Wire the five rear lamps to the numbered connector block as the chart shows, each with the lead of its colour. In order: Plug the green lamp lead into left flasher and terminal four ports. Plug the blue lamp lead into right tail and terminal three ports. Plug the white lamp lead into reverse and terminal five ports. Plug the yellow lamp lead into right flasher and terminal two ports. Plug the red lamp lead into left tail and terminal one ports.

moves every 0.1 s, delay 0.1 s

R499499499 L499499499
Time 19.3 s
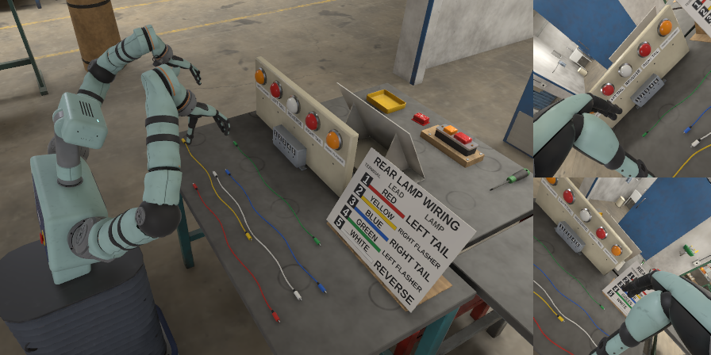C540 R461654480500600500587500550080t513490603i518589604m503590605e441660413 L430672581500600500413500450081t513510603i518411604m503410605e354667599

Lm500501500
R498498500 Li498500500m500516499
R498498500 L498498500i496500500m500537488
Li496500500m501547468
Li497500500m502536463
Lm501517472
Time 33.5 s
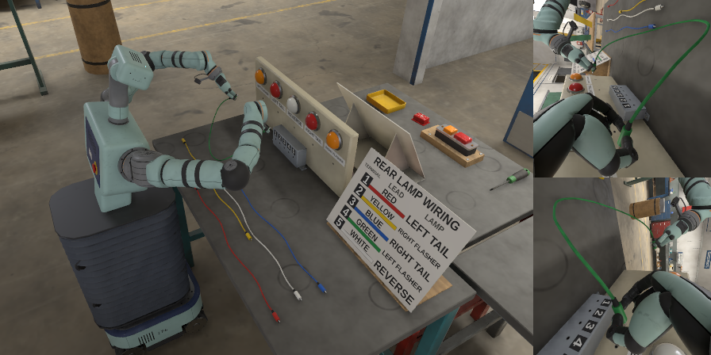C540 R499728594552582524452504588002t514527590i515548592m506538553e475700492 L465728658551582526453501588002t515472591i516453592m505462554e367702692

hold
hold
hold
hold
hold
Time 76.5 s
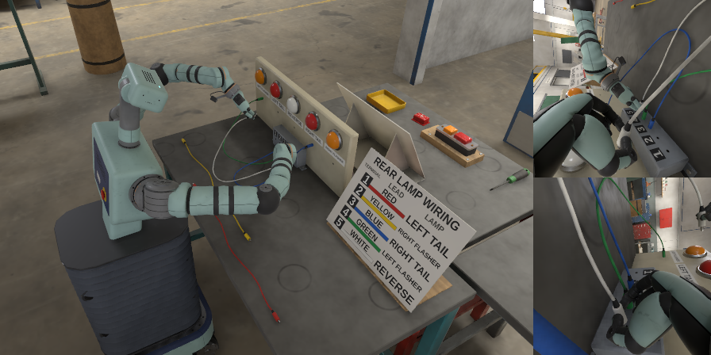C540 R521762593545581537453486587002t514527590i516547592m505538553e497718487 L485727619551582526454500589003t513472590i516452592m505462553e388700658

R500496499t500504498m500500501
R500497499t500505498i501495497
Rt500506497i501494496
Rt500507497i501493496m500500499
Rt500508496i501492495
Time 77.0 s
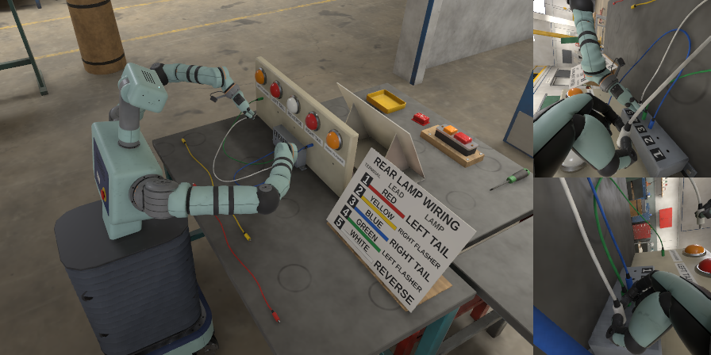C540 R522761594545581537453486587003t514527590i516547591m505538554e497718488 L485727619551582526454500589003t513472590i516452592m505462553e388700658

Rt501513493i502488492
R501498500500499500500t502517491i503485490
R502499500500497500500
R503499500500494499500t502518491i503484489
R505499501500493499500
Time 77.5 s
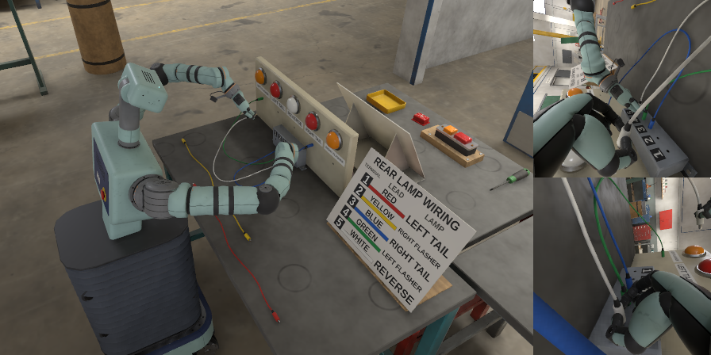C540 R522761594544581538451486586002t515527590i516547591m505538552e497719488 L485727619551582526454500589003t513472590i516452592m505462553e389700658

R506500502500493500500
R506500501501494500500
R506500501501495500500
R506500501
R507500501
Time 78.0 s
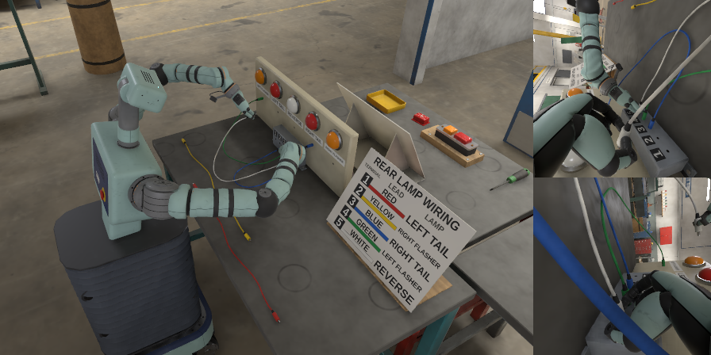C540 R523761594539581544440486579001t518529590i516547591m505538552e496724490 L485727619551582527454500589003t513472590i516452592m505462553e389700658

R508500501
R508500501
hold
hold
R505500499
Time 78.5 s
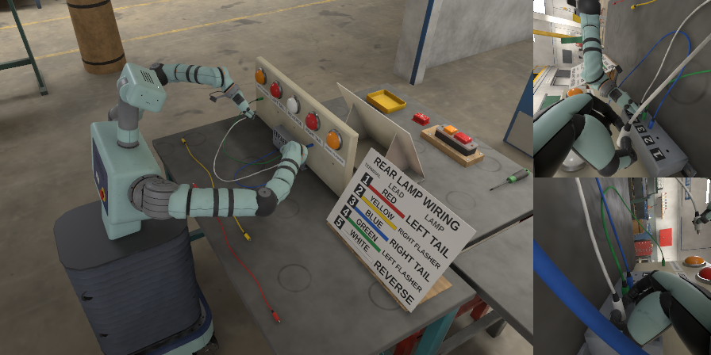C540 R524761595539581544440486579001t519529590i516548591m505538552e495725492 L485727619551582526454500589003t513472590i516452592m505462553e389700658

hold
hold
R501499498
R497498497t499512494i503487493
R496498498t500504498i501495498
R497497498t501499500i500500499
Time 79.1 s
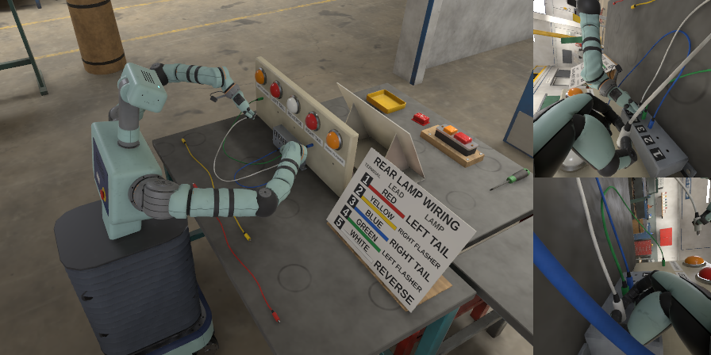C540 R524761595539581544440486579001t518530590i515548592m505538552e496724491 L485728619550582526454500589003t513472590i516452592m505462553e389700658

Rt501498500i500501500
Ri500502499
Rt500498500i500502499
Rt500497500i500502499
hold
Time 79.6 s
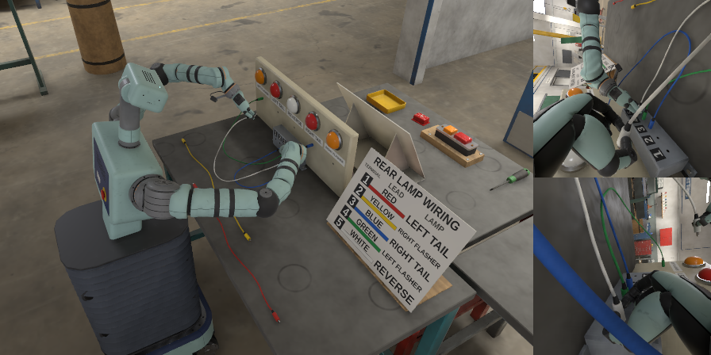C540 R524761595539581544440486579004t519527590i515550591m505538552e496724490 L485727619551582526454500589003t513472590i516452592m505462553e388700658

Rt499499500i500502501m500499503
Rt498501500m500500505
R498496499t497501500m500500506
R493483495m500500505e501488496
R487470490500501500500t498500500m500500505e503476488
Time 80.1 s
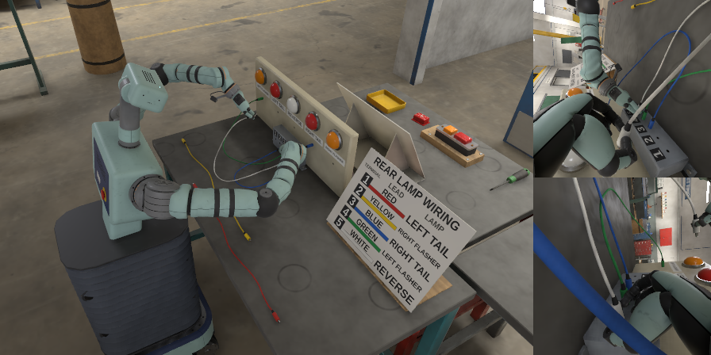C540 R523760594539581544440486579007t516526590i515553592m505537558e496724490 L485728619551582526454500589003t513472590i516452592m505462553e388700658

R481465482499508500500e503464478
R477466476498516501500m500500502e500454473
R473464469498522501500e495449471
R471463464498526501500t499497500i499503499
R475467461498527501500t499495500i499505499m500500501
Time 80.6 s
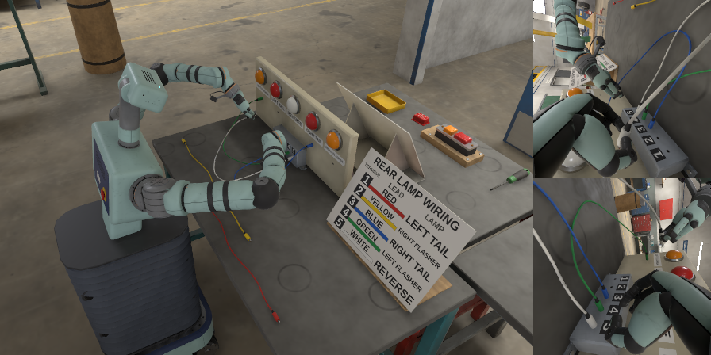C540 R512742581549582530463488592007t515526590i515553592m505537562e496701476 L485728619551582526454500589003t513472590i516452592m505462553e388700658

R484472459498527501500 L501499499
R497484459498528501500 L507502496
R509495460497528501500 L515505492
R515501459497528501500 L523507489
R517502457497528500500 L527509487t500496498i501505498
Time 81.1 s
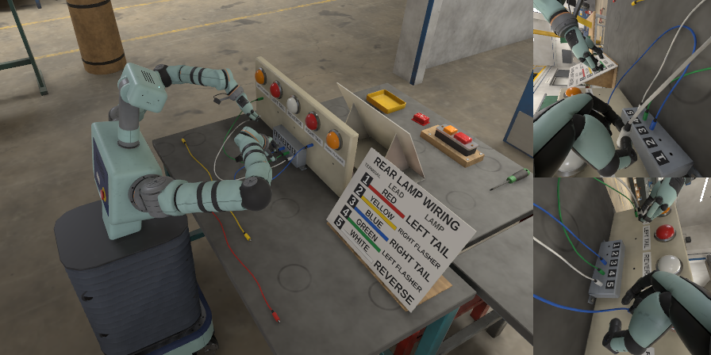C540 R510733559555583500514490598014t514521590i514558591m505537563e491690463 L490729617550582526454500589003t513472590i516452592m505462553e392701657

R518502456497529500500 L528510486501499499500t500495497i501506497
R517501456497529500500 L529509486t500494497m500500499
R517501456497528500500 L529509488t501493497i501507496
R518502456497528501500e495494493 L530510491t501492496i501508495
R518502456497529501500 L531510496t502491496i502509495
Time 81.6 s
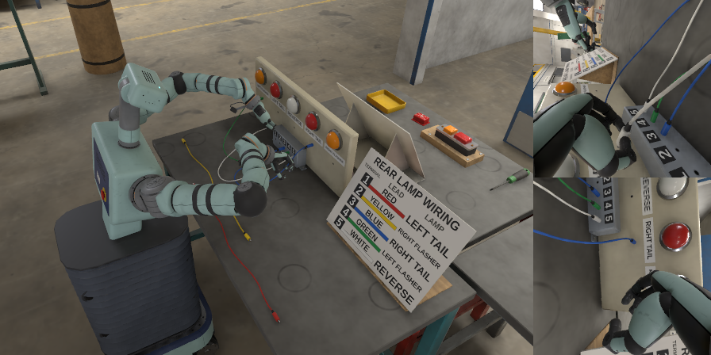C540 R519735534546583470562494578014t514521590i514558591m505537563e487687455 L507736610550582527453500588002t513472590i516452592m505462553e408706650

R517501457497528500500 L529509501
R514501465497523500500 L523508505500499499500i501509495
R510500475497516500500 L515504506i498508495
R505499486498509500500 L507501505
Lt502493497i501508495
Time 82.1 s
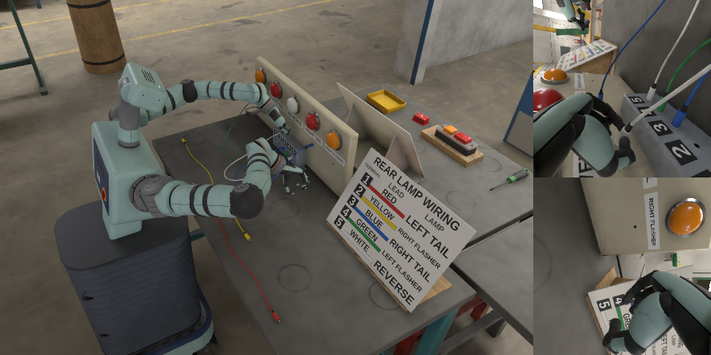C540 R527736515529582451588497547014t514521590i514558591m505537563e485686452 L520741611550582527452500588002t512472590i515453592m505462553e419710642

Lt502496498i501505497
Lt502497499
Li501504498
Lm500500501
L499497500
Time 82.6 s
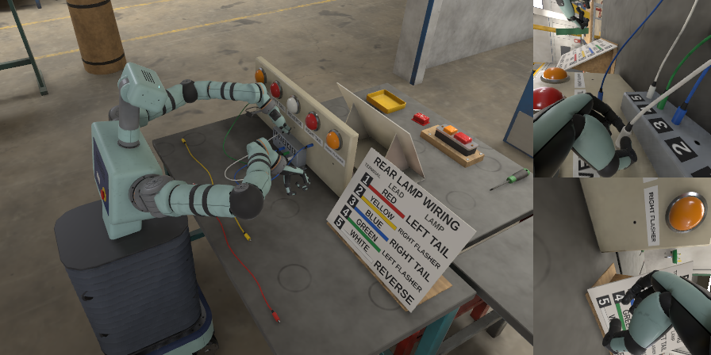C540 R527736514529582450589497546014t514521590i514558591m505537563e485686452 L520741612550582528452500588003t513473590i516453592m505462553e419710641

hold
hold
hold
L502499502
L505500505
L505500504
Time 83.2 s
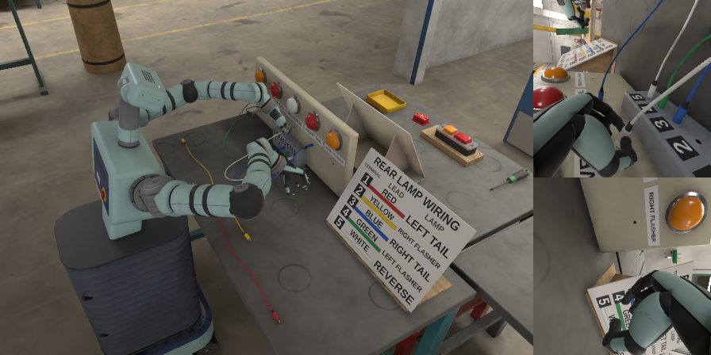C540 R527736514529582450589497546014t514521590i514558591m505537563e485686452 L521740612550582528452500588003t513473590i516453592m505462553e420710641

L504498503
L502496502
L500495500
hold
L499497500
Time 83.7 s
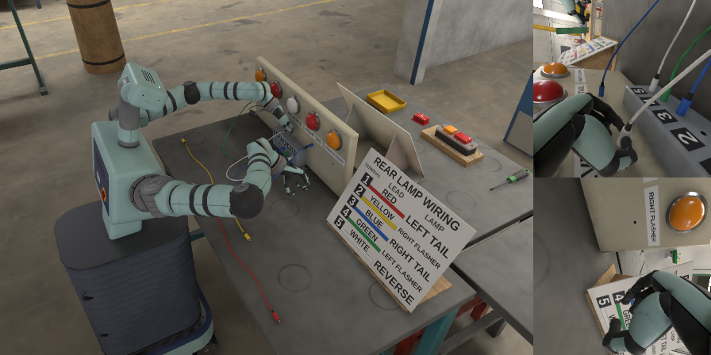C540 R527736514529582450589497546014t514521590i514558591m505537563e485686452 L523740614550582527452500588003t514473590i516453592m505462553e421711639

hold
hold
L499499501500501500500t500495498i501505497
L500499501500503500500t500492496i501508495
L501499502500505500500t500490495i501509494
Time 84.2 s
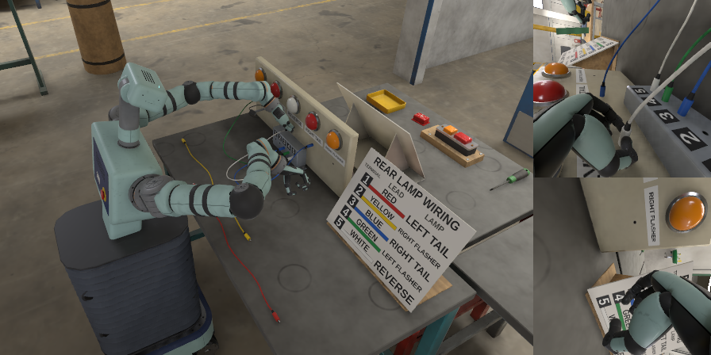C540 R527736514529582450589497546014t514521590i514558591m505537563e485686452 L523740614551582527453500588003t514473590i516453592m505462553e421711639

L502499503500506500500t500488494i502511493
L503499504500507500500t501486493i503512492
L504499504500507500500t501485492i503514490m500500499
L504500504500506499500t501483491i503515490
L504500503500504499500i504516489
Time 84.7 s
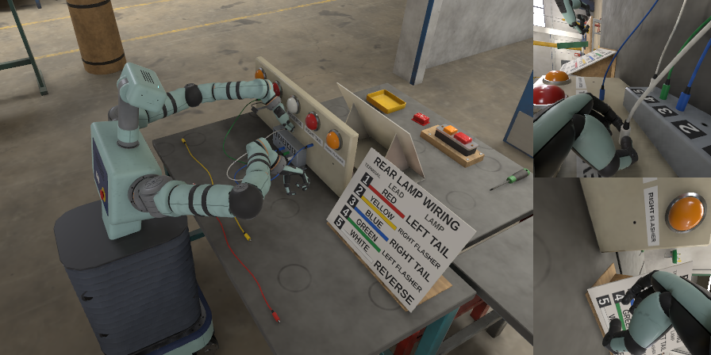C540 R527736514529582450589497546014t514521590i514558591m505537563e485686452 L525740614553582521463500593003t514473590i515453592m505462553e424713636

L504500504i503516489
L504500504
L504500504
hold
hold
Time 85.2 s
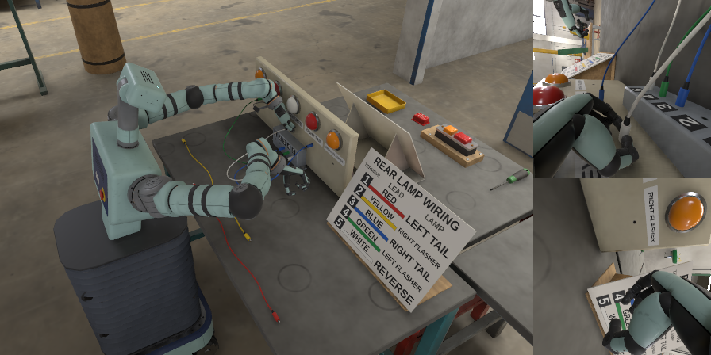C540 R527736514529582450589497546014t514521590i514558591m505537563e485686452 L526740615554582519467500594002t516472590i516453592m505462553e425713635

hold
L504499504
hold
L504498504t501484491
hold
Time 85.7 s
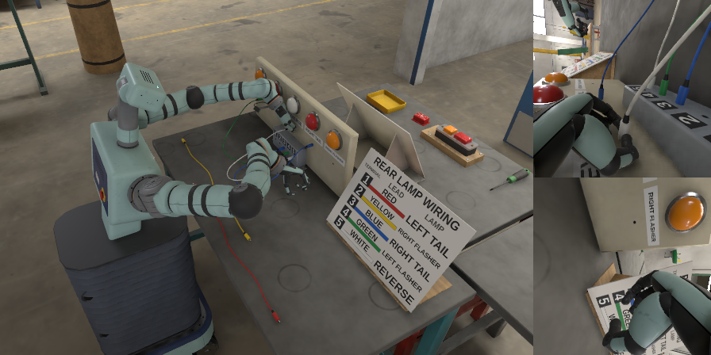C540 R527736514529582450589497546014t514521590i514558591m505537563e485686452 L526740615554582519467500594002t516471589i516453591m505462553e426714634

hold
hold
R499499501
hold
L501498503
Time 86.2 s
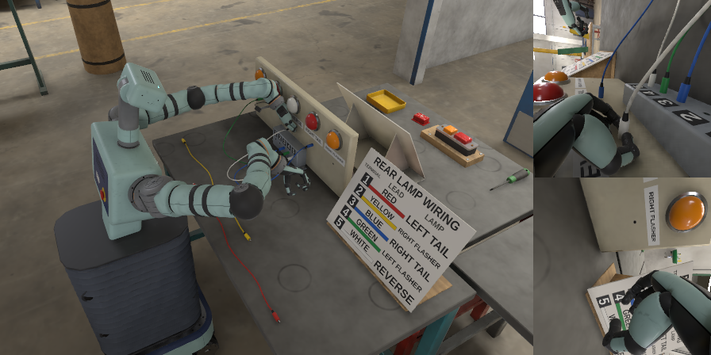C540 R527736514529582450589497546014t514521590i514558591m505537563e485686452 L527740616554582519467500594001t518471589i516453591m505462553e426713634

L502498504
L502498504
L503498504
hold
hold
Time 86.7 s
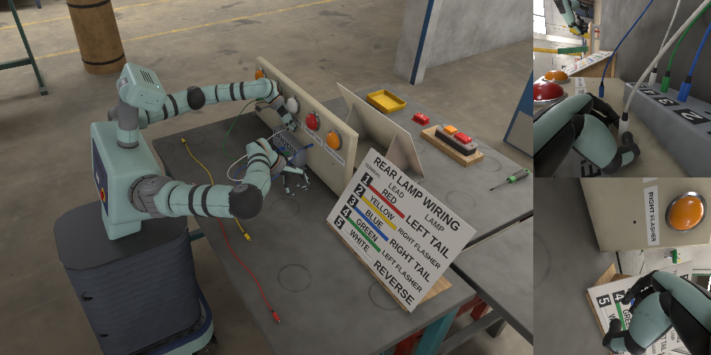C540 R527736514529582451589497546014t514521590i514558591m505537563e485686452 L528740616554582519466500594001t519470589i516453591m505462553e427713633

L499497501
L496497498t499489495i502512493
L496497498t500496498i501505498
Lt501500500i500499500
Lt501501500
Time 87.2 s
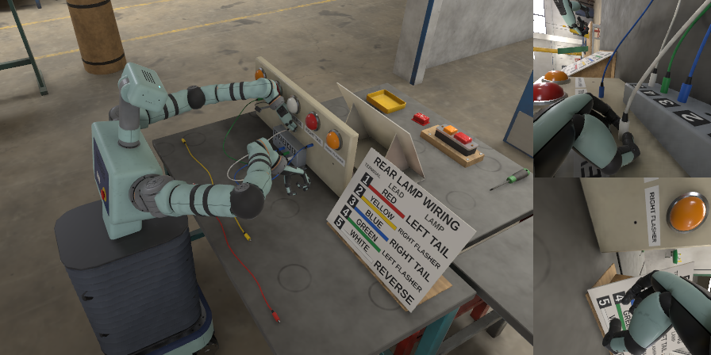C540 R527737515529582450589497546014t514521590i514558591m505537563e485686452 L527740615554582519466500594001t518471589i516453592m505462553e426713634

L497497499t501502499i500498499
Lt500502499i500498499
Lt500503499i500497499
Li500498500
L497496499t499501501i500497501m500501503
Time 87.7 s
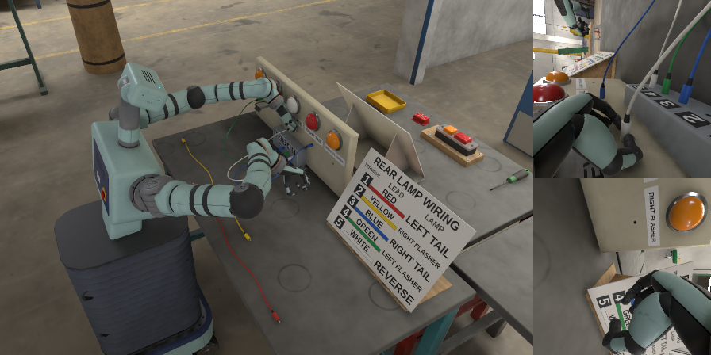C540 R527736514529582450589497546014t514521590i514558591m505537563e485686452 L527740615554582519467500594007t519475589i516449591m505462553e426713634

L491484497t497499501i499498500m500501506
L483473494500499500500t497499501i499499500m500502506e490484512
L474473494500492500500t497500501m500501506
L466479495500483500500t498500501m500500504
L459484496499477500500m500499503
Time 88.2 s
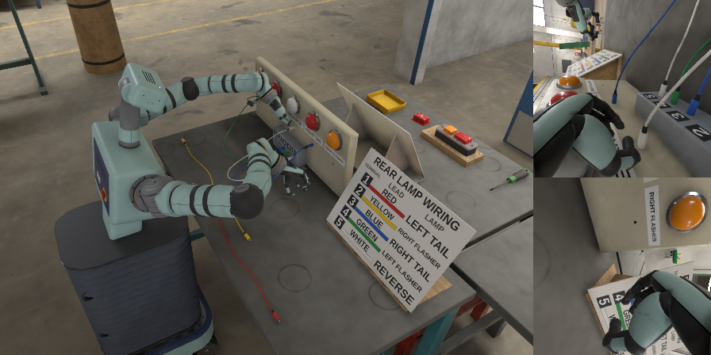C540 R527736514529582450589497546014t514521590i514558591m505537563e485686452 L519730613553581525458500591007t516475590i515447591m505464560e420707640

L454488497499475500500t499503500i499497500
L452491502499474500500t499504500i499496500
L454494509499473500500
L460500518499473500500i500498500
L467505526499473500500
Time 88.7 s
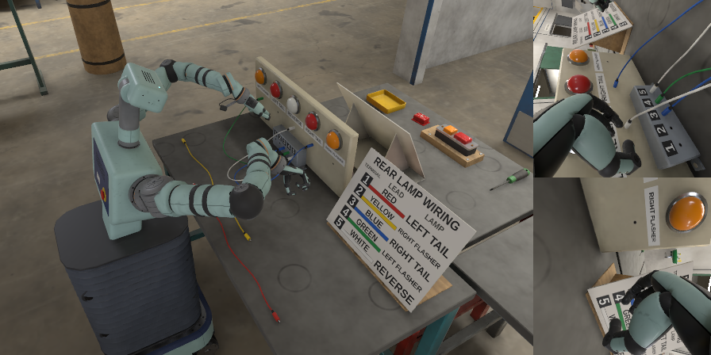C540 R527736514529582450589497546014t514521590i514558591m505537563e485686452 L494726616537581546421502561013t514478590i514443592m505463562e401693651

L469507531500472501500
L468507534500472501500
L467507534500472500500
L467507534500472500500
L467507535500472500500
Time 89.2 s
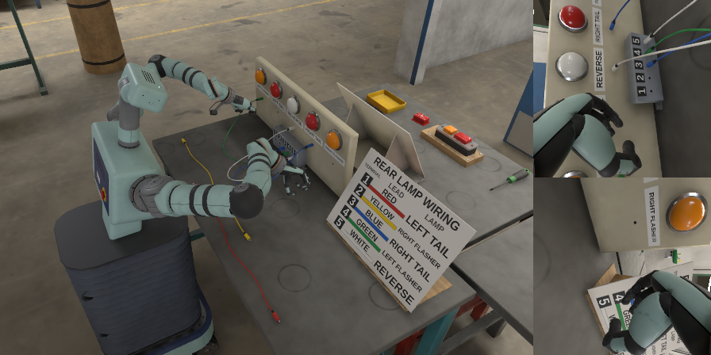C540 R527736514529582450589497546014t514521590i514558591m505537563e485686452 L476730634510582557401503513013t514479590i514442592m505463562e390690655

L467507535500472500500
L467508535500472500500
L468508534500473500500
L474506528500478501500
L481503520500484501500
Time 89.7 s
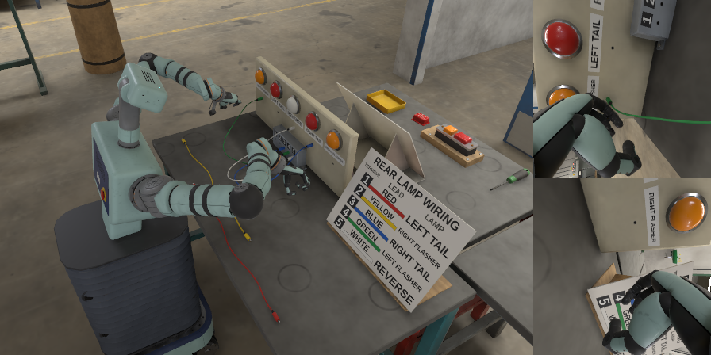C540 R527736514529582450589497546014t514521590i514558591m505537563e485686452 L458735652482582554407504464013t514479590i514442592m505463562e380689658

L490501511501491500500
hold
hold
L499498499
hold
hold
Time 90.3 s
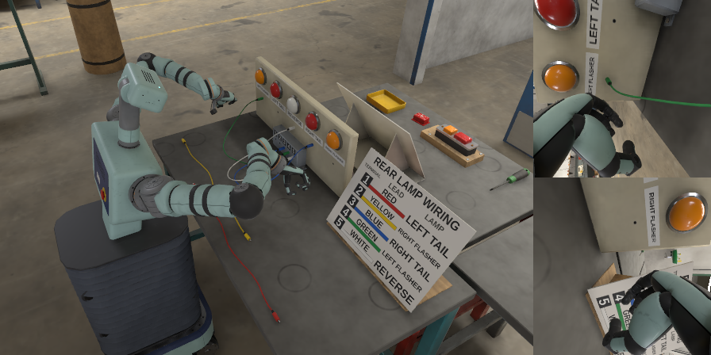C540 R527736514529582450589497546014t514521590i514558591m505537563e485686452 L455736656476582552411504454013t514479590i514442592m505463562e379689658

hold
Re505515499
Re507524497
Re508526498
Re506528500
Re506527500
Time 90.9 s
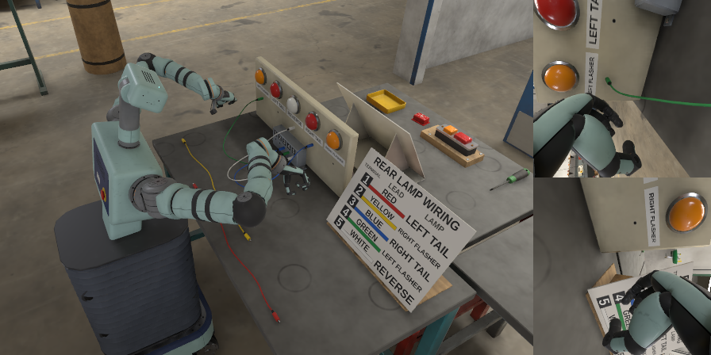C540 R527736514529582450589497546014t514521590i514558591m505537563e487694451 L455736656476582552411504454013t514479590i514442592m505463562e379689658

Re506529502
R499499500e506532504
Re505531504
Re503520504
hold
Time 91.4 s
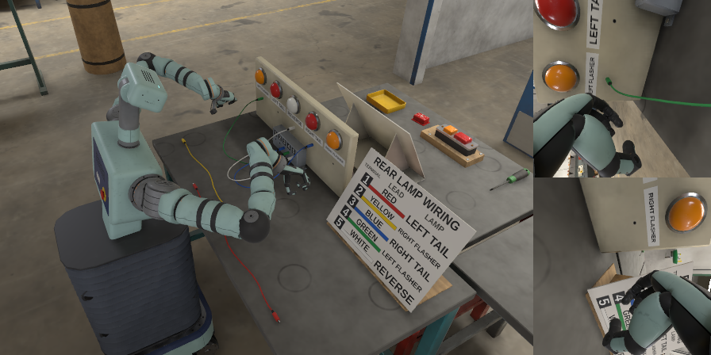C540 R527736514528582451589497546014t514521590i514558591m505537563e489709451 L455736656476582552411504454013t514479590i514442592m505463562e379688658

hold
hold
hold
B498500500
B490501500
L498498499500500500500 B477501501
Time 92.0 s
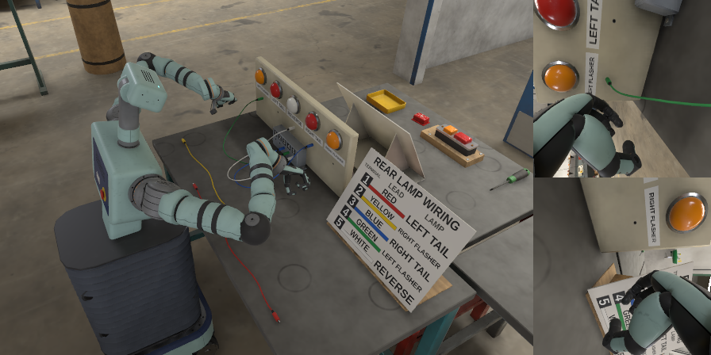C540 R527737514529582450589497546014t514521590i514558591m505537563e489711451 L454736656476582552411503454013t514479590i514442592m505463562e379688658

B463501501
B452502501
B445502502
B442502502
B443502501
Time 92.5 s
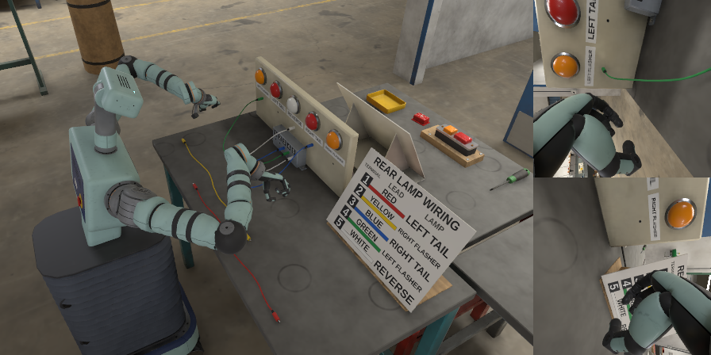C540 R507736505529582451588497547014t514521590i514558591m505537563e470710442 L434736647476582552412504454013t514479590i514442592m505463562e358688649

B449502501
B458502501
B469502501
B482501501
hold
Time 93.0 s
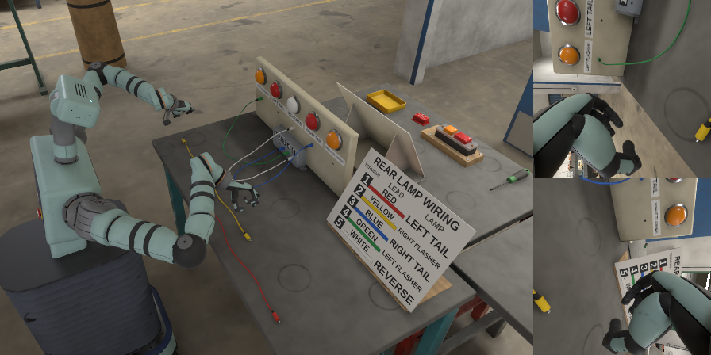C540 R484736495529582451588497547014t514521590i514558591m505537563e448711432 L410736636476582552412504453013t514479590i514442592m505463562e336689638

hold
L501499500
hold
hold
hold
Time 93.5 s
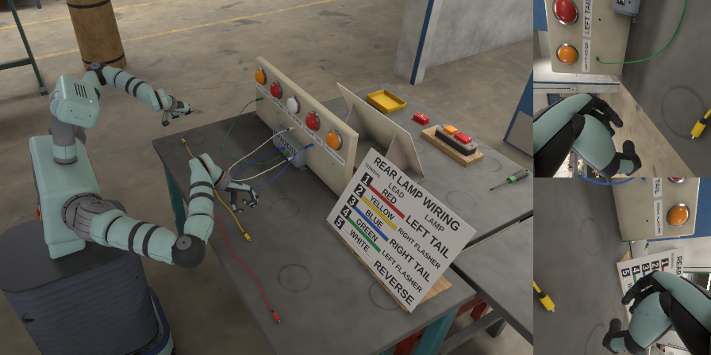C540 R484737495529582451588497547014t514521590i514558591m505537563e447711432 L410736636475582552412503453013t514479590i514442592m505463562e334688637

hold
hold
hold
hold
R498511499 L498511499
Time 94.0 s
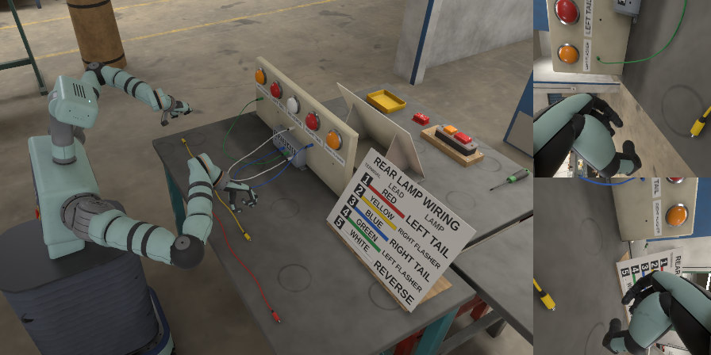C540 R483736495529582451588497547014t514521590i514558591m505537563e447711432 L410736636475582552412503453013t514479590i514442592m505463562e334688637

R498526500 L497526500
R499538500 L498539500
R499544500 L498545500
R498539500 L497539500
R498527500 L497528500
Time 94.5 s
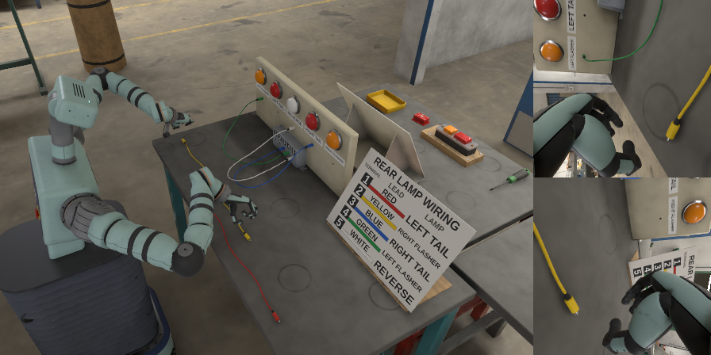C540 R483752495529582450588497547014t514521590i514558591m505537563e446719431 L409752636475582552412503453013t514479590i514442592m505463562e336695638

R498513500500499500500 L498513499
hold
hold
hold
R500504499 L499505500500499500500
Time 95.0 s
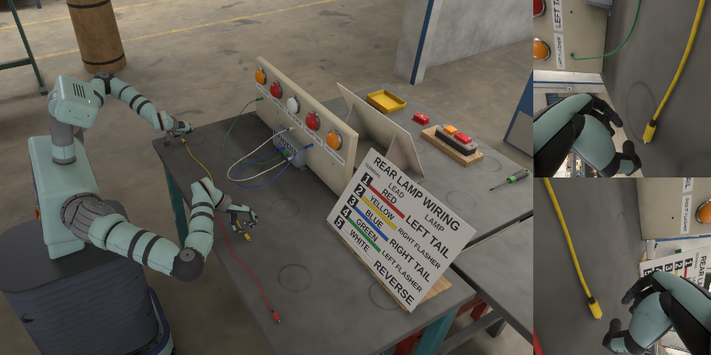C540 R483760495529582451588497548014t514521590i514558591m505537563e446724431 L408760636475582552412503453013t514479590i514442592m505463562e337699639

R500511500500499500500 L499511501500498500500
R501516500500498500500 L500516501500498500500
R501518500500497500500t500503500i500498500 L500519500500498500500t500497500i500503500
R500516500t501505500i501496500 L499516500t500495500i500505500
R499511499 L499511500
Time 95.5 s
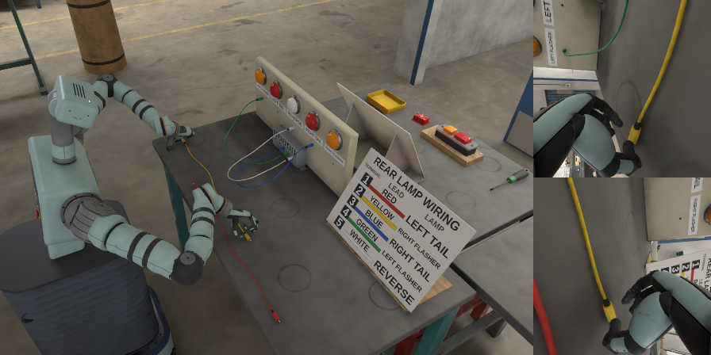C540 R484767495531582451587497550013t514521590i514558591m505537563e445727430 L409767637474582551413503450013t514478590i514443592m505463562e340703639

R499504499i500496501 L499505499t501497500i501505500
Ri500496501 Li501505500
Rt501501501i500496501 Lt501499500
R500501500500500500500t501502500i501495500 Lt501498500i500505500
Rt501503500i501495500
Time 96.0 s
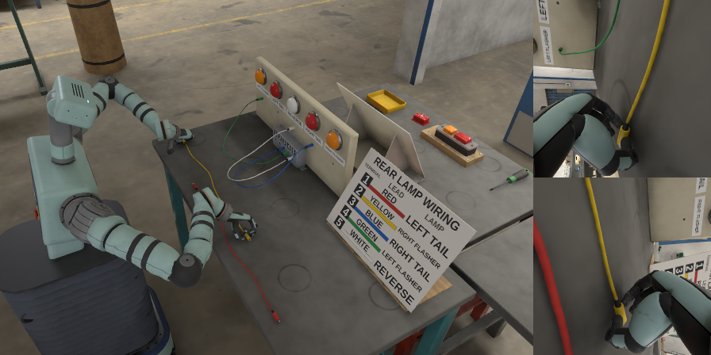C540 R484770495531582452586497550006t514526590i515553592m505537563e444729430 L409770637474582551413504450005t514474590i515449591m505463562e341705639

Ri501495500 Lt501497501i500504501
Rt500503500i500495500 Lt501501500i500501500
Rt500500499i500498499 L498502500t501497498i501504498m500500499
Rt501503498i501496498m500500497 Lt502494497i502507496m500500497
Rt502507496i502493495 Lt502493497i502508496
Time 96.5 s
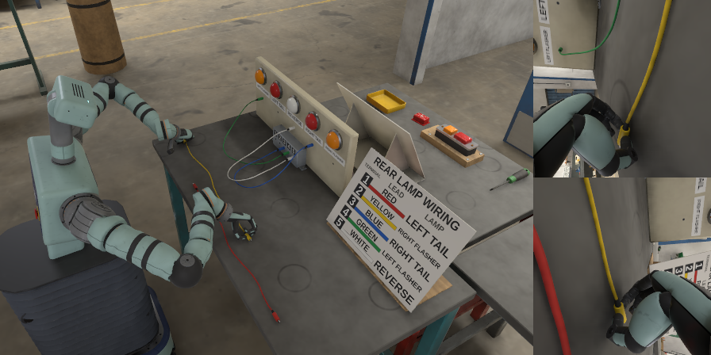C540 R484770495531582452586497550002t514528590i515549592m505537563e444729430 L409770637474582551413504450003t514472590i515450591m505463562e341705639

Lt501493497i501508497m500500497
Rt501508497i501492497m500500497 Lm500500497
R498499500 L499499499
R496487504m500500497 L501487496t502493497m500500497e502491499
R495471509m500500497 L504470491e504483497
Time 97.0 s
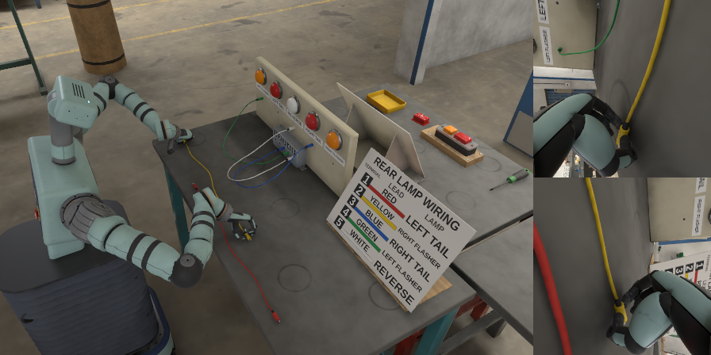C540 R484770495531582452586497550002t514528589i515549591m505537558e444729430 L409770637474582551413503450002t514472589i515451591m506463557e341705639

R492456518t501505498i501494497 L512454482t501495498i501506497m500500498e512478493
R490449527500499500500t501503499i501497498m500500498 L518449475500501500500i501505498m500500498
R491461525500491500500i501496498m500500498 L516461478500510499500m500500498
R493478518499481500500i501497498 L510479485500521499500t500497499i500503499m500499498
R494486513499475500500m500501498 L506487489499526498500t501496499i501504498
